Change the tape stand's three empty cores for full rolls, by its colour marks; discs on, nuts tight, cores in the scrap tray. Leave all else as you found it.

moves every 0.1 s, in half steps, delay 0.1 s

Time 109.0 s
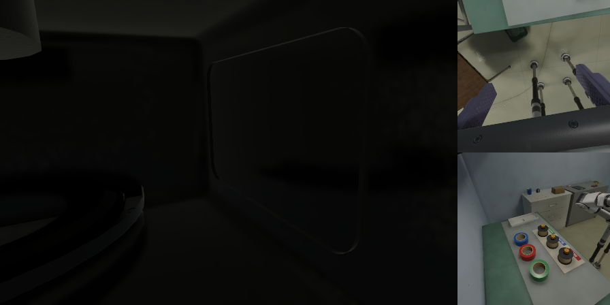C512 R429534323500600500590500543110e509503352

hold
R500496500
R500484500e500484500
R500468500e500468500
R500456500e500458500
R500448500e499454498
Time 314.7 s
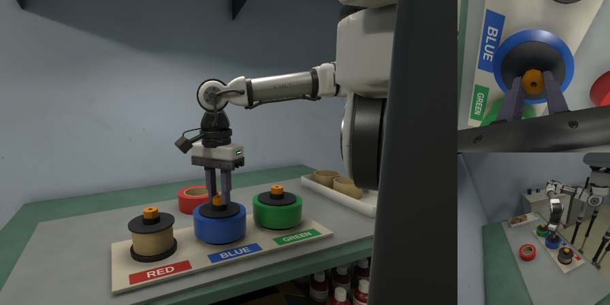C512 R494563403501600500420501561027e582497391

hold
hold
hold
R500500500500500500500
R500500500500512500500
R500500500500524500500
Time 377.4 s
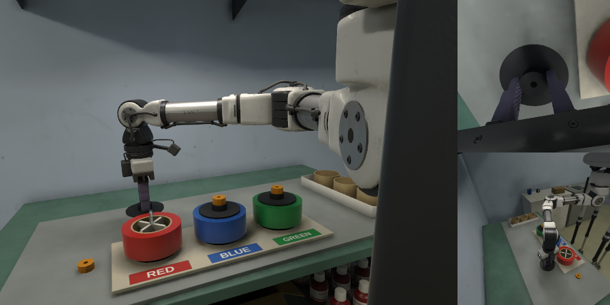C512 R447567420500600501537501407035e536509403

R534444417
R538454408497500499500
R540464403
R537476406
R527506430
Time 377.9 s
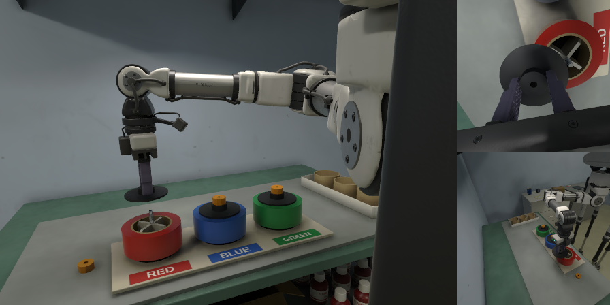C512 R456554396500600501537501407035e546503402

R516532460
R507528483
R502510495
hold
hold
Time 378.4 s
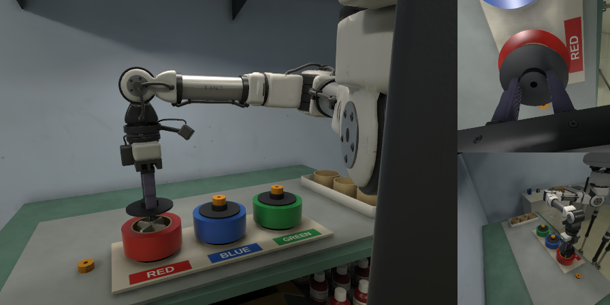C512 R459558389500600500537500407035e547505402

R500502500
R500506500
R500510500
R500510500
R500510500
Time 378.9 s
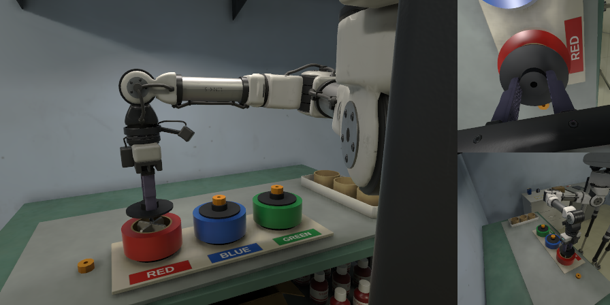C512 R459559389500600500537500407035e547506402

R500512500
R500512500
R500510500
R500510500
R500512500
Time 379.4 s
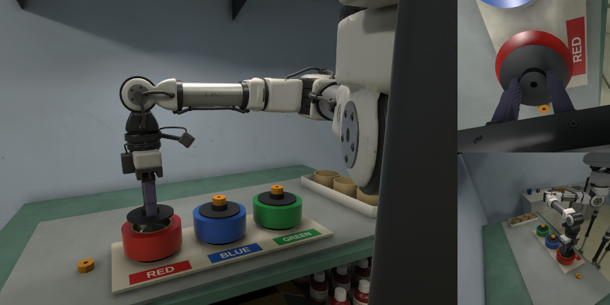C512 R459562389500600500537500407035e548507402

R500512500
R500510500
R500510500
R500512500
R500510500
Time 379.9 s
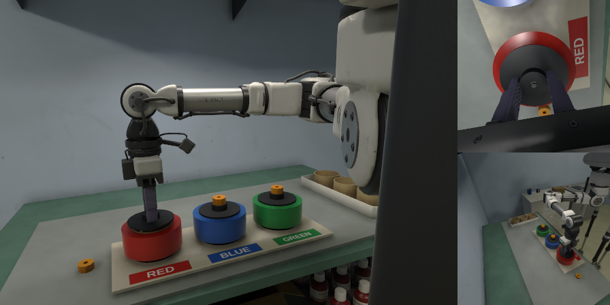C512 R459565389500600500537500407035e548509402

R500508500
R500506500
R500504500500500500515
hold
hold
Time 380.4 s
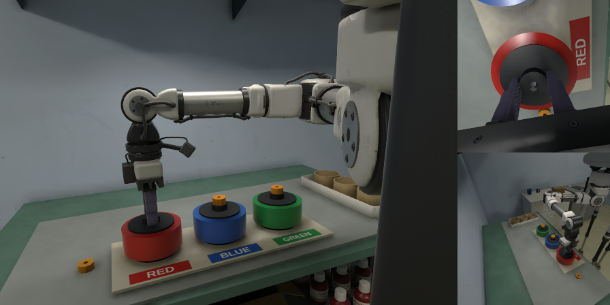C512 R459566389500600500537501407035e548509402

hold
hold
hold
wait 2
R500480500
R497460499500492500500
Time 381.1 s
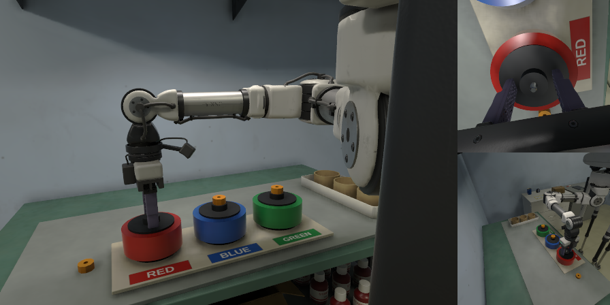C512 R459567389500600500537500407050e548508402

R484448495500454500500e482484500
R469452487500412500494e460490501
R450478481500392500500e442500501
R437506478502390499500e430512500
R433522476502390499500
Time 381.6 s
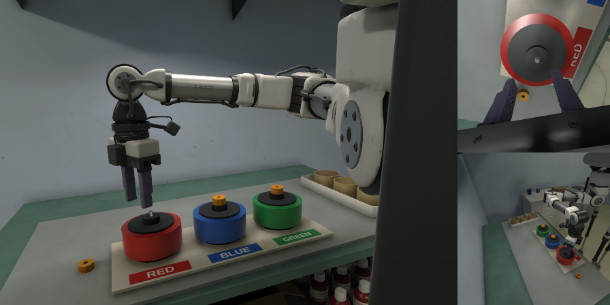C512 R451557386500600500586500449044e536507402

R433528476500388500500
R433530476500388500500
R436534477500388500500
R445546481502388499500
R459554485503392501500
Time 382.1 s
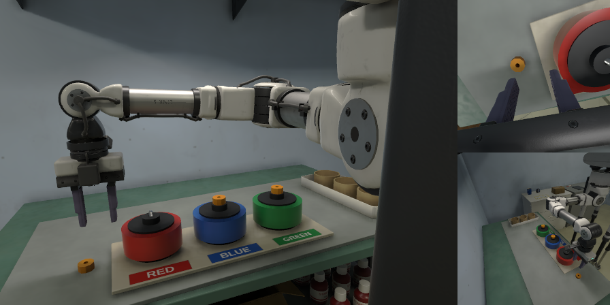C512 R433565379500600500587500549044e518512400

R475552490501412502500
R489542497500438500500
R497524499500466500500e497516499
Re500510500
hold
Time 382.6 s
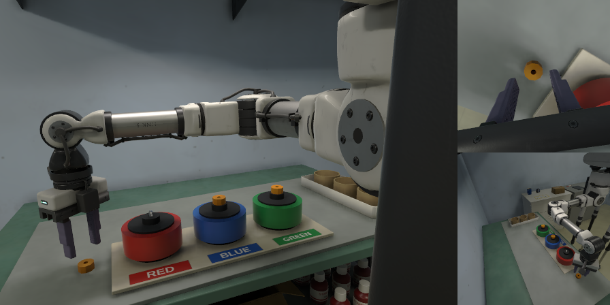C512 R428576378500600500544500590044e515517399

hold
R500514500
R500530500
R500534500
R500532500
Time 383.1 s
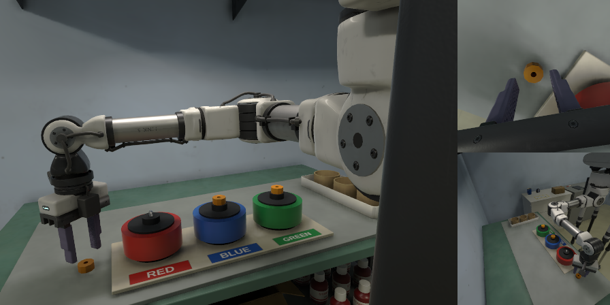C512 R428580378500600500544500590044e515519399

R500526500
R500520500
R500510500
hold
hold
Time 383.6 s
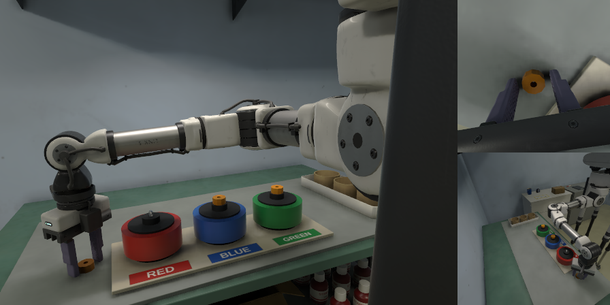C512 R428585378500600500544500590044e515521399

R500500500500500500460
R500500500500500500460
R500500500500500500460
hold
R500500500500500500462
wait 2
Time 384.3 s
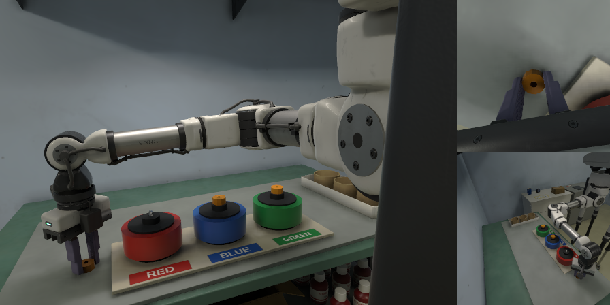C512 R428585378500600500544500590027e515521399

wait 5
R500484500
R501462502500498500500
R508434503500492500500
R521416505500488500500
R541418515500486500500
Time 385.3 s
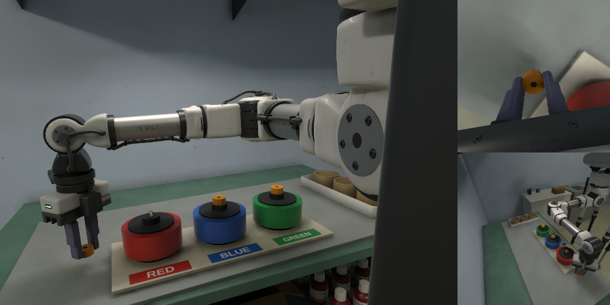C512 R430572378500600500540500592027e517514400

R562430524500484500500e558474513
R576442529499484498500
R580452528499484498500
R583458529499484498500
R581466530500484500500
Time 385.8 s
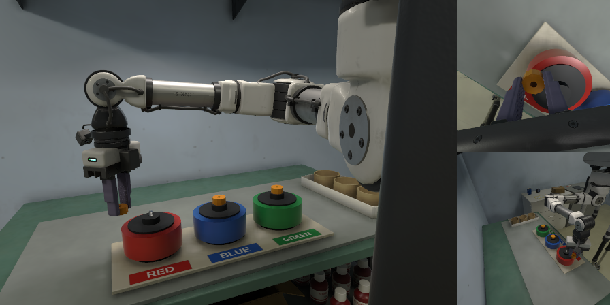C512 R450557386500600500525500597027e538508403

R558498522500486500500
R533526512501490497500
R513526504
R504510503500500500500
hold
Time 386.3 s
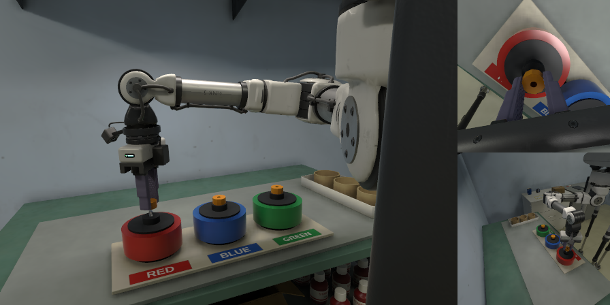C512 R459559389500600500518500598027e547509402

hold
R499506498
R499514498
R500516500
R500514500
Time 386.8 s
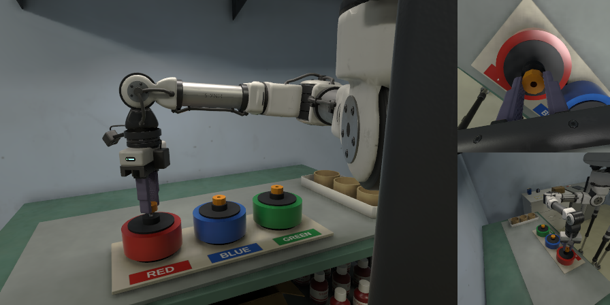C512 R459561389500600500518500598027e547510402

R500508500
hold
R500502500
hold
R500502500500508500500
R500502500500546500500
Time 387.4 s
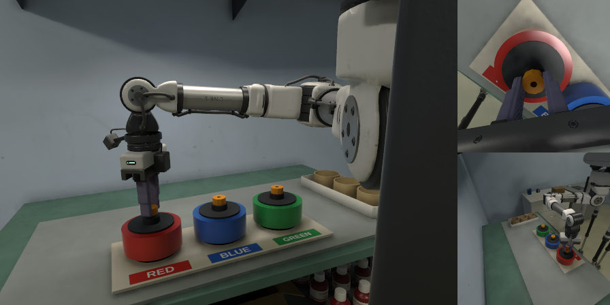C512 R459562389500600500521500598027e547511403

R500502500500588500500
R500502500500608500500
R500502500498612501500
R500502500499612503500e504502500
R500502500501612502500
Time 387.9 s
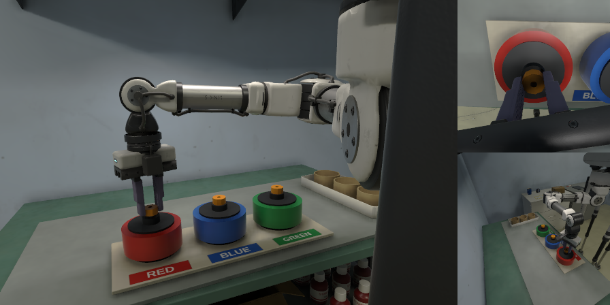C512 R459562389500600500591500540027e547509402

R500502500499614503500
R500502500499614503500
R500502500499612503500
R500502500499612503500
R500502500499612503500
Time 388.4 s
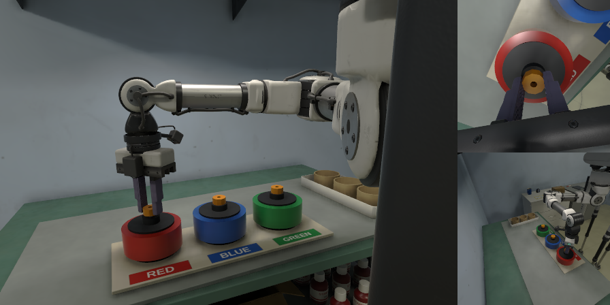C512 R459562389501600500580499440027e547507402

R500502500499612503500e502502499
R500502500501612502500
R500502500501612502500
R500502500501614502500
R500502500501614502500
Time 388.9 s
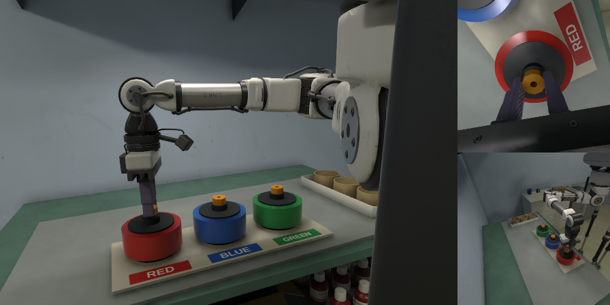C512 R459562389501600499487499401027e547506402

R500502500501612502500e504500500
R500502500501612502500
R500502500501612502500
R500502500503612501500
R500502500503612501500
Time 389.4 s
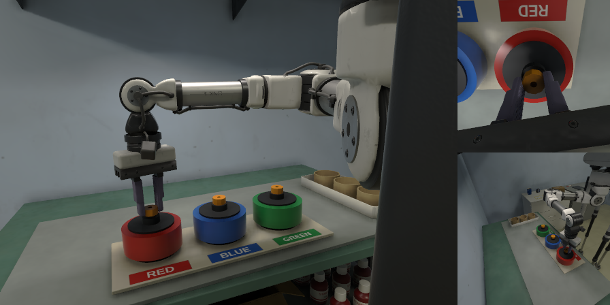C512 R459562389500600499407500463027e547504402

R500502500501612502500
R500502500501612502500
R500502500501612502500e499490498
R500502500501612502500
R500502500500606500510
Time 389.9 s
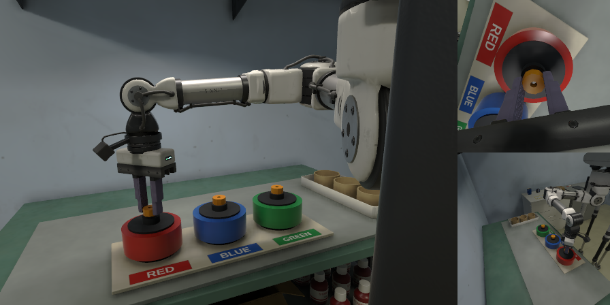C512 R459562389500600499422500562027e548500402

R500502500500566500509
R500502500501524502500
hold
R500500500500492500500
R500500500502452499500e496514502
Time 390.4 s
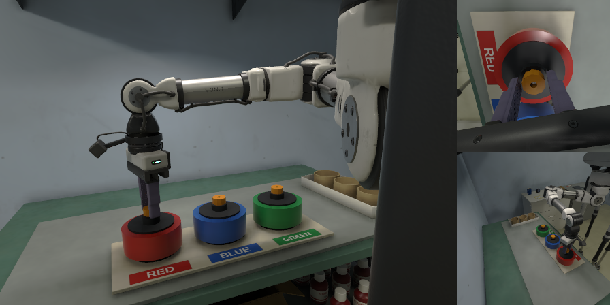C512 R459563389500600500442500581036e548499402

R500500500502410499500
R497500499500390500500
R500498500500388500500
R500500500502388499500
R500500500502388499500
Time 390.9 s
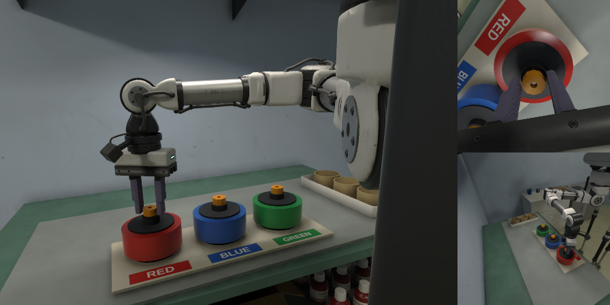C512 R459562389500600500400500499036e548502402

R500500500500388500500
R500500500500388500500e498516501
R500500500502388499500
R500500500502388499500
R500500500500388500500
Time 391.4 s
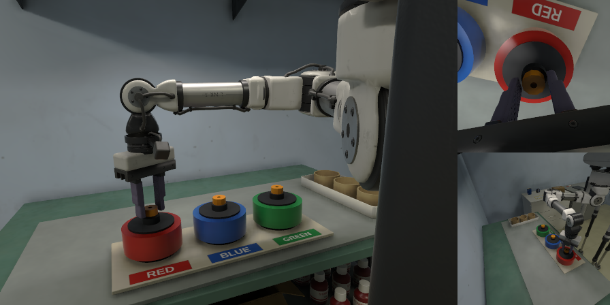C512 R459562389500600500451500413036e548505402

R500500500500388500500
R500500500502388499500
R500500500502388499500e498514501
R500500500499386498500
R500500500499386498500
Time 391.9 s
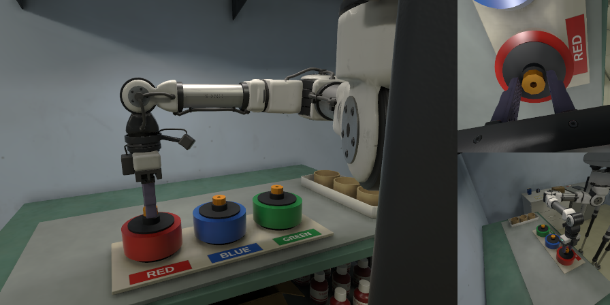C512 R459562389500600500553500415036e547508402

R500500500500388500500
R500500500502388499500
R500500500502388499500
R500498500500388500500
R500498500500388500500e500510500
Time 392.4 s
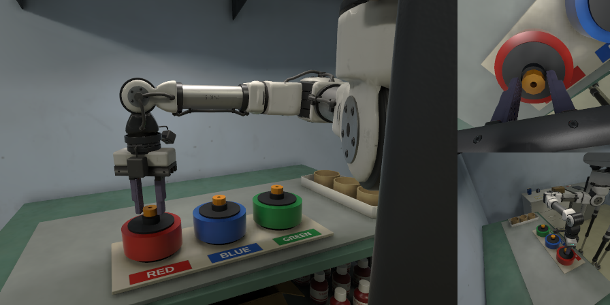C512 R459562389500600500600500504036e548509402

R500500500500388500500
R500502500501388497500
R500500500502388499500
R500500500500388500500
R500500500500396500464
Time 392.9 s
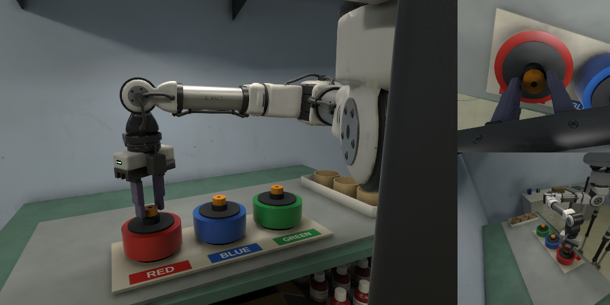C512 R459562389500600500546500589036e547510402

R500500500502434499500
R500500500502476499500
hold
hold
hold
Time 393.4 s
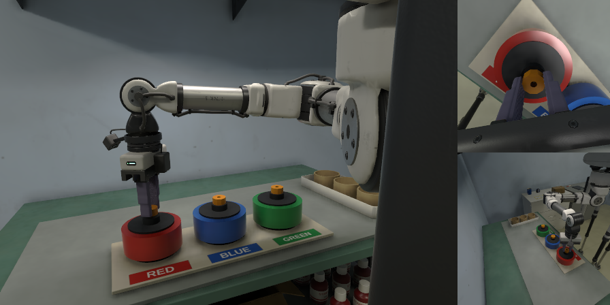C512 R459562389500600500518500598027e547510402

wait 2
R500500500498548501500e500506500
R500500500498594501500
R500500500498610501500
R500500500498612501500
R500500500499612503500
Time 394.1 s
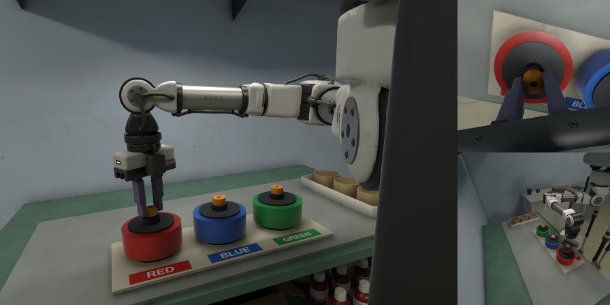C512 R459562389501600500581499559027e547509402

R500500500499612503500e504502500
R500500500499612503500
R500500500499614503500
R500500500499614503500
R500500500499612503500
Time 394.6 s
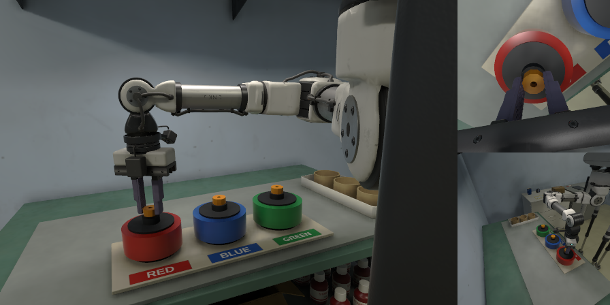C512 R459562389501600500591499458027e547508402

R500500500499612503500e502500499
R500500500502612504500
R500500500502612504500
R500500500501612502500
R500500500501612502500e504496500
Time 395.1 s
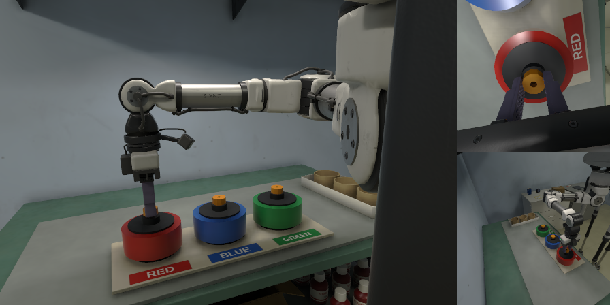C512 R459562389501600499508499400027e547506402

R500500500501612502500
R500500500501612502500
R500500500501614502500
R500500500501614502500e502494499
R500500500503612501500
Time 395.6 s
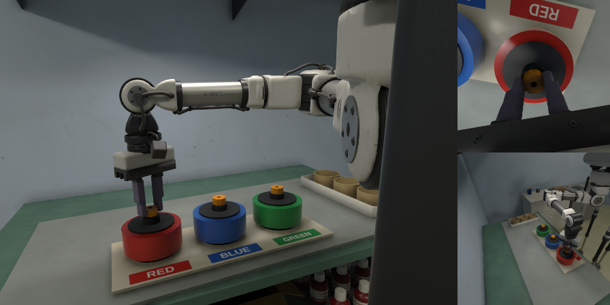C512 R459562389500600499417500444027e547504402

R500500500503612501500
R500500500501612502500
R500500500501612502500
R500500500500612500500e502490499
R500500500500612500500
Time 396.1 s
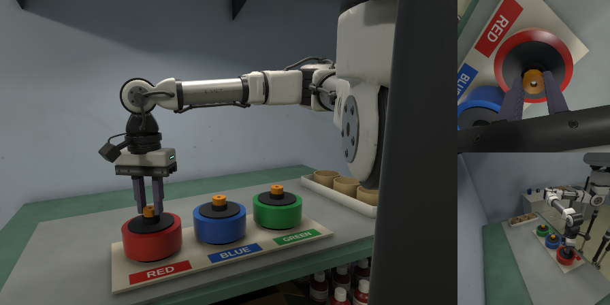C512 R459562389500600499410500544027e548501402

R500500500500606500510
R500500500500566500509
R500500500501524502500
hold
R500500500500492500500
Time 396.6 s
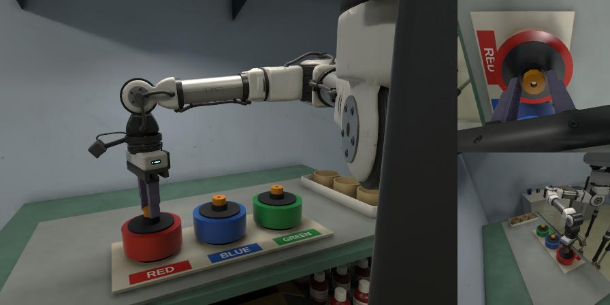C512 R459562389500600500444500583037e548499402

R500500500499452498500e496512502
R500500500502410499500
R500500500502392499500
R500500500500388500500
R500500500500388500500
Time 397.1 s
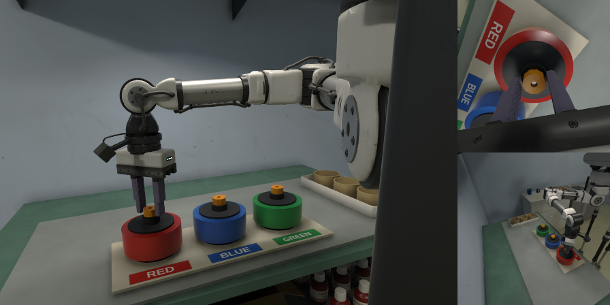C512 R459562389500600500402500520036e548502402

R500500500502388499500e501516502
R500500500502388499500
R500500500500388500500
R500500500500388500500
R500500500502388499500
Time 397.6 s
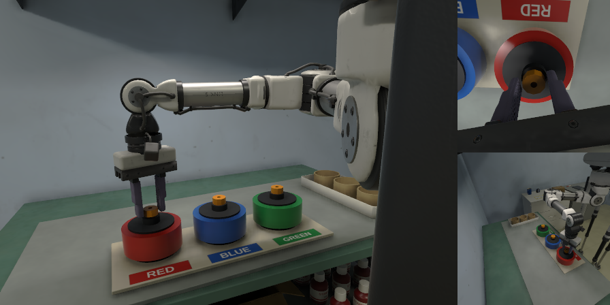C512 R459562389500600500434500425036e548505402

R498500501502386499500
R500500500499386498500e498512501
R500500500499388498500
R500500500500388500500
R500500500500388500500
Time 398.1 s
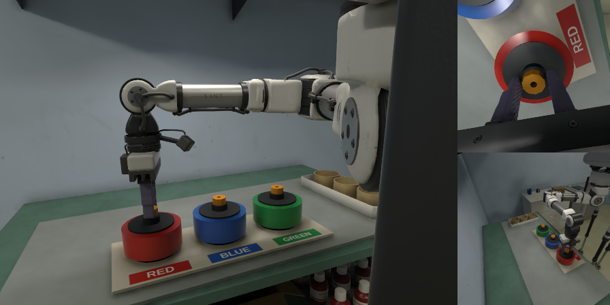C512 R459562389500600500534500406036e547507402

R500500500502388499500
R500500500502388499500
R500500500500388500500
R500500500500388500500e503514501
R500500500500388500500
